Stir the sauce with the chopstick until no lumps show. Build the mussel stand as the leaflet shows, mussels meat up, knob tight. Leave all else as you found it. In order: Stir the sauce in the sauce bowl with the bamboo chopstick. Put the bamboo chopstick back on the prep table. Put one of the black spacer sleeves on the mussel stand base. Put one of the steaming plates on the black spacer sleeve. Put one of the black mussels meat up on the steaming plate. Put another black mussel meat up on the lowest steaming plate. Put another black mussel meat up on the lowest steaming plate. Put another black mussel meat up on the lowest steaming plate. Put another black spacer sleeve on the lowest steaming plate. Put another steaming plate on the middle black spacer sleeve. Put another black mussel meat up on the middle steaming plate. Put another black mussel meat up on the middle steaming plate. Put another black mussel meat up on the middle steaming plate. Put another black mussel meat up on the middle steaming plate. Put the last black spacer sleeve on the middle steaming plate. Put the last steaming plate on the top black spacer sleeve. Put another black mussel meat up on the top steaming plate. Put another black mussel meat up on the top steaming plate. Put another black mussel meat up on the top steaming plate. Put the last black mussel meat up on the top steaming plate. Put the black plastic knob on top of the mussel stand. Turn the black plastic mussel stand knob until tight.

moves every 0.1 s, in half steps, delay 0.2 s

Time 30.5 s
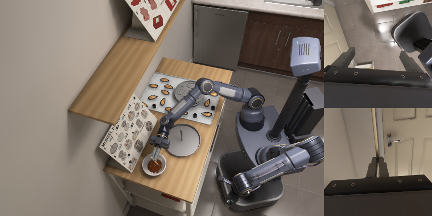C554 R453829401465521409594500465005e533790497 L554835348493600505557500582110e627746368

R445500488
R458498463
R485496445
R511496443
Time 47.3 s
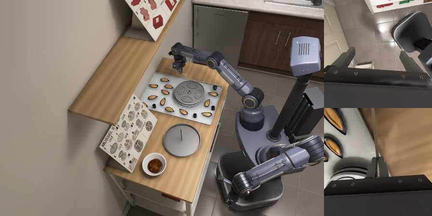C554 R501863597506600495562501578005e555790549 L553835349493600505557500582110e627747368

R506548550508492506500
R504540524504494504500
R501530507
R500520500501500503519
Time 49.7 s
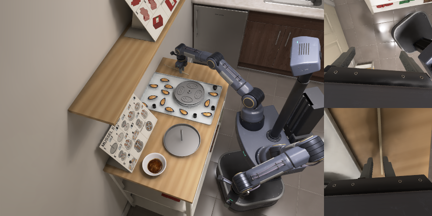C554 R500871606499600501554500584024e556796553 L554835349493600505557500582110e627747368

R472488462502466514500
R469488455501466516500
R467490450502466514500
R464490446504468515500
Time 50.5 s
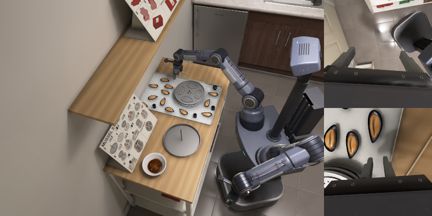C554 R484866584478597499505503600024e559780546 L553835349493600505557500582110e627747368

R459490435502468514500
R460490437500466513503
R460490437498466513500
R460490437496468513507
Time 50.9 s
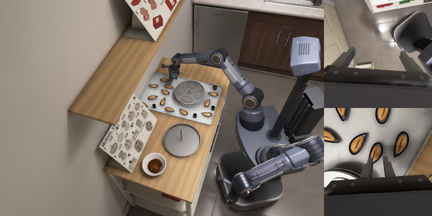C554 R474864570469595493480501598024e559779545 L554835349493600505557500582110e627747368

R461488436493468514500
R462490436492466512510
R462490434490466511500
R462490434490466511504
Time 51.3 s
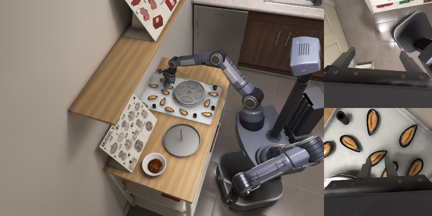C554 R467863558464591482459502591034e558780545 L554835349493600505557500582110e627747368

R463490435492466512500
R464490437492468512504
R467490441489468513500
R470492445489466513504
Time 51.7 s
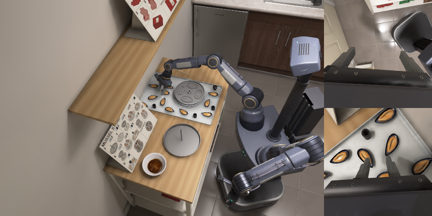C554 R457861542463586465434503575042e552788545 L554835349493600505557500582110e627746368

R475494452492468512500
R476494454492468512500
R476496454493472510500
R476500454494478508500
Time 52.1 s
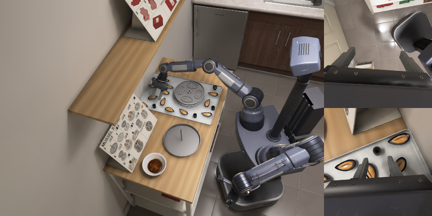C554 R450860531467580450417501556046e545798543 L554835349493600505557500582110e627746368

R482506464496484504500
R489508477496490503500
R496506489
hold
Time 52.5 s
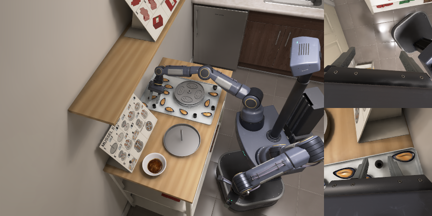C554 R446861524471577443411500545046e539807538 L553835349493600505557500582110e627747368

R503496499500500500500
hold
hold
R503512499
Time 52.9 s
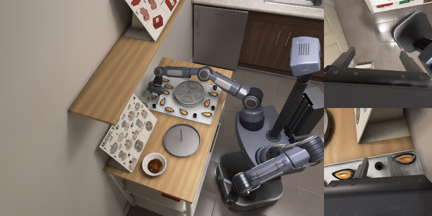C554 R446861523471577443410500545046e538808537 L554835349493600505557500582110e627746368

R502526501
R502540501
R501546498
R501540498
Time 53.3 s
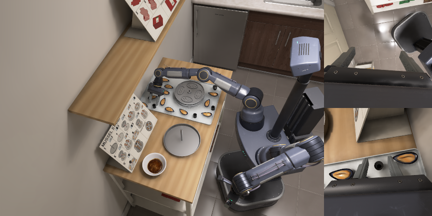C554 R446865523471577443410500545046e538809537 L554835349493600505557500582110e627747368

R503530499
R504516502
hold
hold
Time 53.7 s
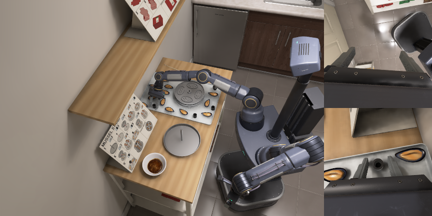C554 R446873523471577443410500545046e537814538 L553835349493600505557500582110e627747368

R501498498500500500460
R501498498500500500460
R503498499500500500460
hold
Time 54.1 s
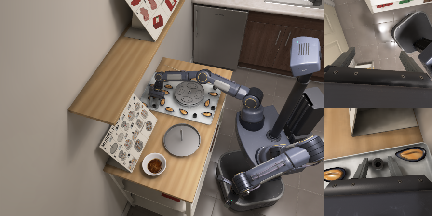C554 R445874523471577443410500545046e537814538 L554835349493600505557500582110e627746368

R503496499500500500465
hold
hold
R503492499
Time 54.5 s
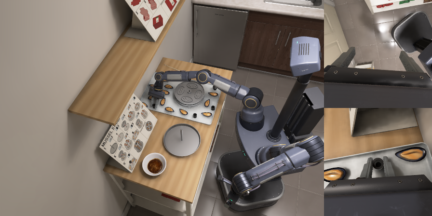C554 R445874523472577443410500545025e537814538 L554835349493600505557500582110e627747368

R503484499
R503472499
R503466499
R503470499
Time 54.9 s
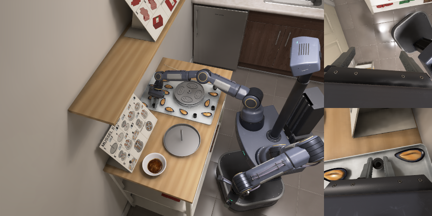C554 R445872523471577443410500545025e537813538 L554835349493600505557500582110e627747368

R503478499
R503488499
hold
hold
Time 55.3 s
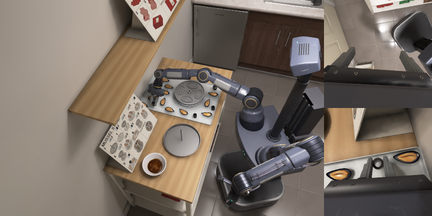C554 R446866523471577443411500545025e538811537 L554835349493600505557500582110e627747368

hold
R508490493500498500500
R517480484500496500500
R529468465499490502500
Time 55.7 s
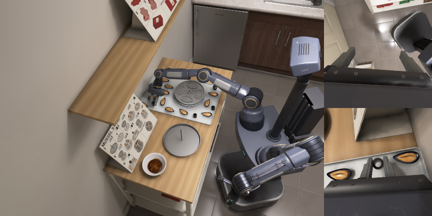C554 R446866523472577442410500544025e538810537 L553835349493600505557500582110e627747368

R540460446500482500500
R549456433500476500500
R556456420500470500500
R558456415500470500500
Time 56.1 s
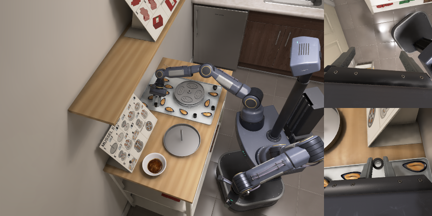C554 R454858512479577439406500533025e543798539 L554835349493600505557500582110e627746368

R558456415500472500500
R559456418500472500500
R558458415500472500500
R557458417500474500500
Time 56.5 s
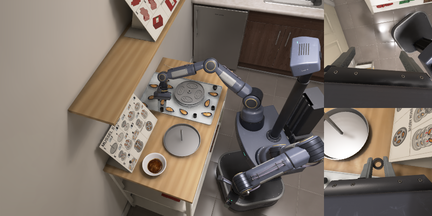C554 R464850496490577437401500514025e546789538 L554835349493600505557500582110e627747368

R560458416500474500500
R559458418500474500500
R559458418498472499500
R558460420499472497500
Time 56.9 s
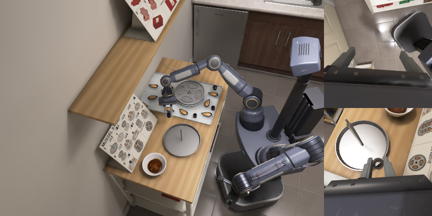C554 R478840475505577436400499492025e550778532 L554835349493600505557500582110e627747368

R556462419500472500500
R553468426500472500500
R546476440500476500500
R532490458500484500500
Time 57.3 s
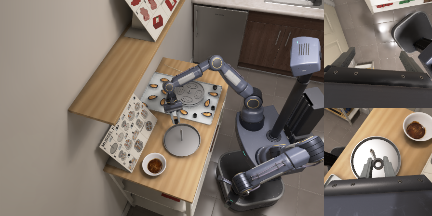C554 R490832458519577439404500471025e550774526 L554835348493600505557500582110e627746368

R520500474500492500500
R510504489
hold
R502498501
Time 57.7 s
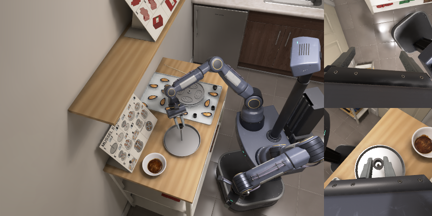C554 R495831451524577440407500463025e549774524 L554835348493600505557500582110e627747368

hold
R502500501
R504508497
R506518496
